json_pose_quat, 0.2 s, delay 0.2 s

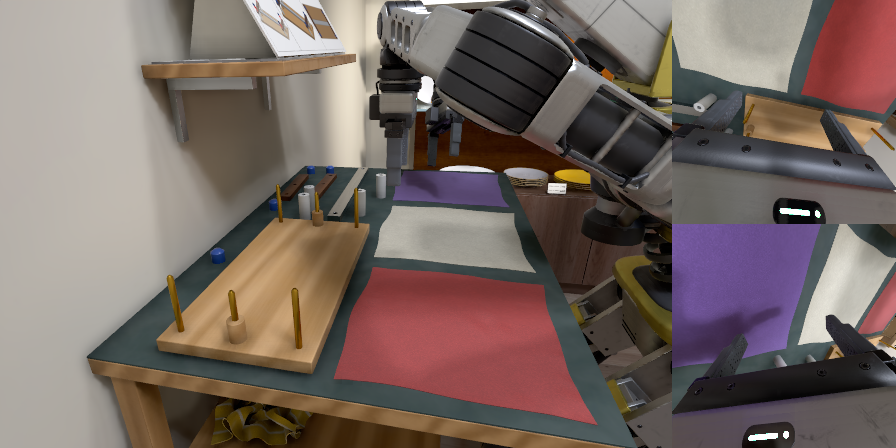R 322 -279 92, 0 47 -88, -41 81 43, 110. L 396 80 160, 0 0 -100, 0 100 0, 110. Base. Camera 335 738 342, 23 -89 -39, -97 -23 -3
{"right": {"position": [0.322, -0.279, 0.092], "rotation": [0.051, -0.202, 0.949, 0.237], "gripper": 0.110}, "left": {"position": [0.396, 0.080, 0.160], "rotation": [0.000, 0.000, 1.000, 0.000], "gripper": 0.110}, "base": [0.000, 0.000, 0.000]}

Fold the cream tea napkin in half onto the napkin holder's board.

{"right": {"position": [0.321, -0.206, 0.091], "rotation": [0.056, -0.382, 0.892, 0.234]}, "left": {"position": [0.396, 0.080, 0.161]}}
